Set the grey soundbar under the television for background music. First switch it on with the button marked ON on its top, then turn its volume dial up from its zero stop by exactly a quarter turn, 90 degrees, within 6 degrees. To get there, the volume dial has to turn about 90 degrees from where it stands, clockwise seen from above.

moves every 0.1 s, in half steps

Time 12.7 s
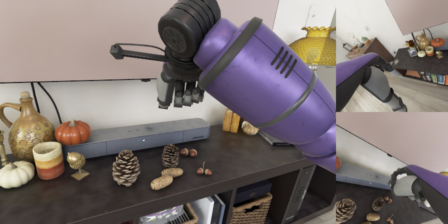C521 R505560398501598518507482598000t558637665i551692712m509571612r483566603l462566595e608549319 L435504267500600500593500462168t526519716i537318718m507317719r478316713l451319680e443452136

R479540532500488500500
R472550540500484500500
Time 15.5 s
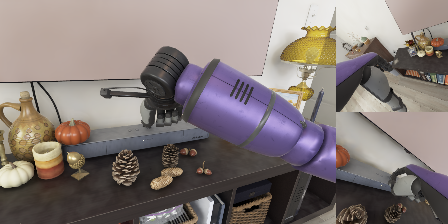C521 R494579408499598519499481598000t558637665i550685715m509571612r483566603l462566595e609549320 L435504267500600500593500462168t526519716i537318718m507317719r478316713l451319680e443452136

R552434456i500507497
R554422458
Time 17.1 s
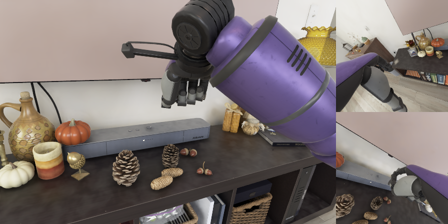C521 R508558398500598518499482598000t558637665i550692712m509571612r483566603l462566595e612549320 L435504267500600500593500462168t526519716i537318718m507317719r478316713l451319680e443452136

hold
R493510507
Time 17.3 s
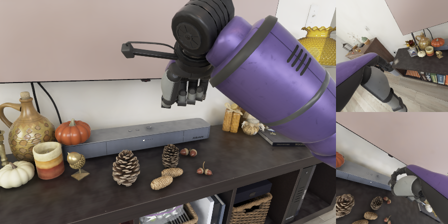C521 R508558398500598518499482598000t558637665i550692712m509571612r483566603l462566595e612549320 L435504267500600500593500462168t526519716i537318718m507317719r478316713l451319680e443452136

R482524518
R469542528
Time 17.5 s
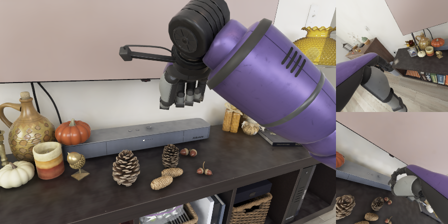C521 R506561400501598517499483598000t558637665i550692712m509571612r483566603l462566595e611549320 L435504267500600500593500462168t526519716i537318718m507317719r478316713l451319680e443452136

R460552537
R456558538e472490511
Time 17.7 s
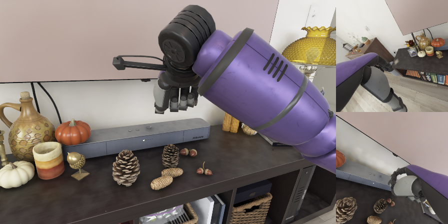C521 R502566403502599517499483599000t558637665i550692712m509571612r483566603l462566595e608548320 L435504267500600500593500462168t526519716i537318718m507317719r478316713l451319680e443452136

R455558540e473490513
R459558538e473490510
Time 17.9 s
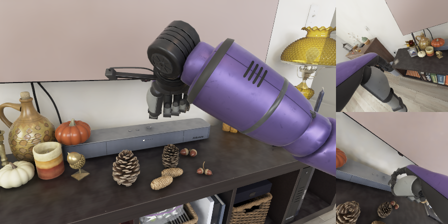C521 R497573408502599516499484599000t558637665i550692712m509571612r483566603l462566595e605547322 L435504267500600500593500462168t526519716i537318718m507317719r478316713l451319680e443452136

R463556534503498506500
R477550520
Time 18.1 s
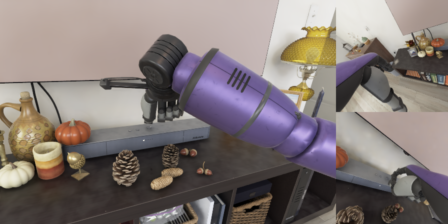C521 R492580412502599516499484599000t558637665i550692712m509571612r483566603l462566595e603546323 L435504267500600500593500462168t526519716i537318718m507317719r478316713l451319680e443452136

R493540507
R500528500
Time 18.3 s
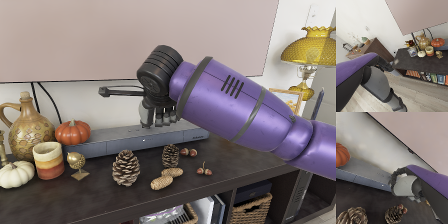C521 R491584413502599516499484599000t558637665i550692712m509571612r483566603l462566595e603546323 L435504267500600500593500462168t526519716i537318718m507317719r478316713l451319680e443452136

R501522499
R506528497
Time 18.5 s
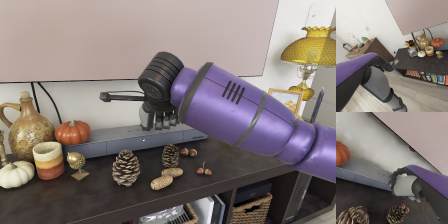C521 R491587413501599517499483599000t558637665i550692712m509571612r483566603l462566595e604547322 L435504267500600500593500462168t526519716i537318718m507317719r478316713l451319680e443452136

R508534497
R510538496
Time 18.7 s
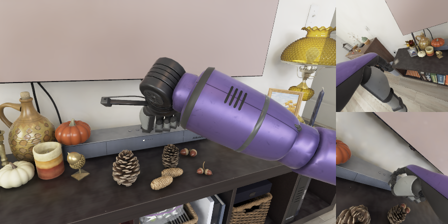C521 R491589413499598520499480598000t558637665i551694711m509571612r483566603l462566595e606548320 L435504267500600500593500462168t526519716i537318718m507317719r478316713l451319680e443452136

R510538499
R514534500492496497500i499496502
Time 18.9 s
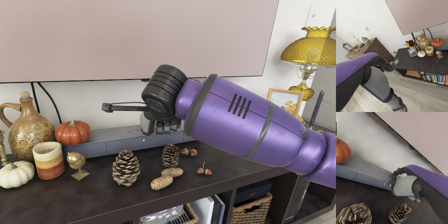C521 R491590413498597523499477597000t558637665i551696711m509571612r483566603l462566595e608549319 L435504267500600500593500462168t526519716i537318718m507317719r478316713l451319680e443452136

R518528504487490496500
R518524507484490496500i499492503
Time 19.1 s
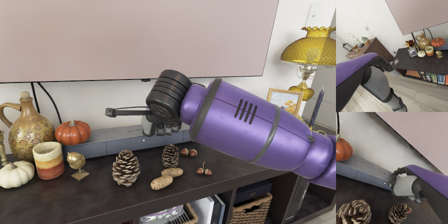C521 R492591413497597525495475597000t558637665i551698710m509571612r483566603l462566595e612549319 L435504267500600500593500462168t526519716i537318718m507317719r478316713l451319680e443452136

R516522507483494494500
Ri499490504
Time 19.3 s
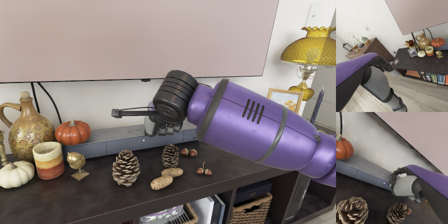C521 R493591413496597525491475597000t558637665i551697710m509571612r483566603l462566595e615550320 L435504267500600500593500462168t526519716i537318718m507317719r478316713l451319680e443452136

Ri498490504
R507522501483502494500i498490504
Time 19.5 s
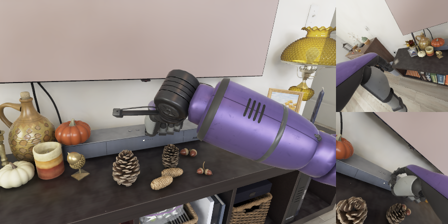C521 R493591413496597524491475597000t558637665i551696711m509571612r483566603l462566595e615550320 L435504267500600500593500462168t526519716i537318718m507317719r478316713l451319680e443452136

Ri498489504e467488518
Ri498488505
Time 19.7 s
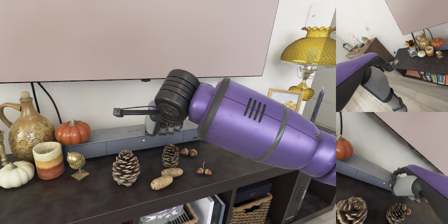C521 R493590413495597524491476597000t558637665i551696711m509571612r483566603l462566595e616549321 L435504267500600500593500462168t526519716i537318718m507317719r478316713l451319680e443452136

Ri497487505
R506518500
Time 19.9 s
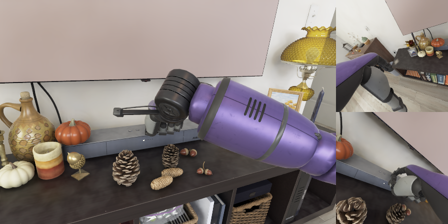C521 R493590413495597524491475597000t558637665i551695711m509571612r483566603l462566595e616549321 L435504267500600500593500462168t526519716i537318718m507317719r478316713l451319680e443452136

R503490503i497487505
R501458501i497486505
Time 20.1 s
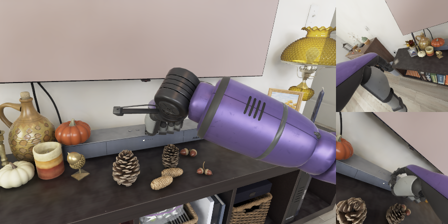C521 R493589413496597523491477597000t558637665i551693712m509571612r483566603l462566595e615549322 L435504267500600500593500462168t526519716i537318718m507317719r478316713l451319680e443452136

R514446486
R531446469i500499500
